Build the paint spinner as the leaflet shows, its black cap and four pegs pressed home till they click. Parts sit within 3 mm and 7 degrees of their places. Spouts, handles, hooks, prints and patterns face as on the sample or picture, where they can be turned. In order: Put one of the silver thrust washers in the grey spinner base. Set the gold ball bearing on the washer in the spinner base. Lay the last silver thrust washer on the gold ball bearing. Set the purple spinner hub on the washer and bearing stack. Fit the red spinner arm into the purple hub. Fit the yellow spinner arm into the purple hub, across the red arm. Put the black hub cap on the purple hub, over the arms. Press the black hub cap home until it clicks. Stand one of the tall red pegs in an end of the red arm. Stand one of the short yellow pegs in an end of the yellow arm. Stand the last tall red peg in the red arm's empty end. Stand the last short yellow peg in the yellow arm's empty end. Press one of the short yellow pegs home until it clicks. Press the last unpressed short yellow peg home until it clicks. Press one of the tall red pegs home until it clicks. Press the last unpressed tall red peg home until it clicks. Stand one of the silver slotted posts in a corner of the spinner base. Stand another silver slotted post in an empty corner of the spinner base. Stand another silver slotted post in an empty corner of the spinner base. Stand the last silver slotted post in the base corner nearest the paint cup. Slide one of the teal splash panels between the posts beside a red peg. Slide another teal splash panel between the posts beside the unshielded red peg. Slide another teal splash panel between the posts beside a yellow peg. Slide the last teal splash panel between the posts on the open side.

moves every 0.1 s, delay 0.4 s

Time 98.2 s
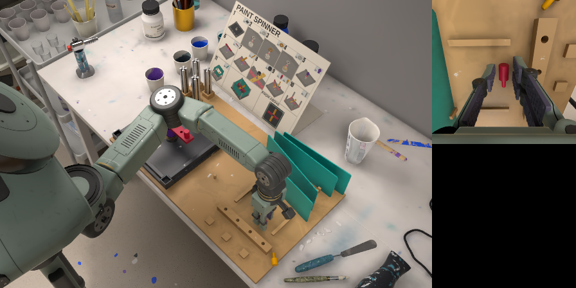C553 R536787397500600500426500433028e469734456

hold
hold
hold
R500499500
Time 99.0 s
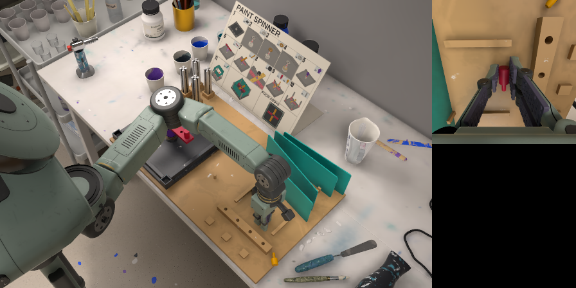C553 R536789397500600500426500433017e468734457

R479464522497484497500
R472468529496480496500
R467473535496479495500
R465477537496479494500
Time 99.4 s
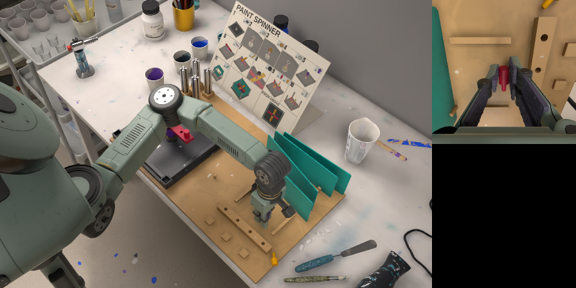C553 R535784397500600500428500431016e467732457

R464480538496480493500e435506519
R464482538496482491500
R464484538496484491500
R463485539497485490500
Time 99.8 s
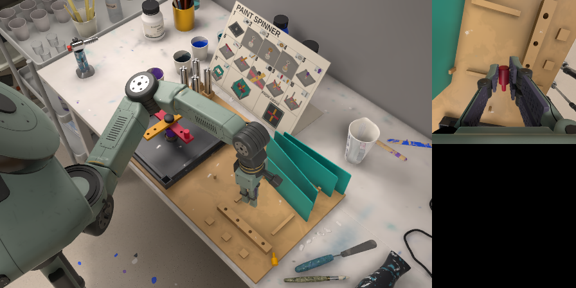C553 R525770408508600496448500415016e449727465

R463486539497486489500
R464488539498488488500
R464488539498489487500
R463488540499489486500
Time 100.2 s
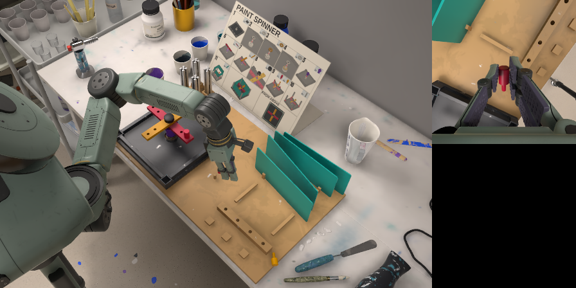C553 R509762424522597494472500404016e421730470

R463488539499490485500
R463489540500490483500
R463490540500491481500
R463491540501492480500e463558463
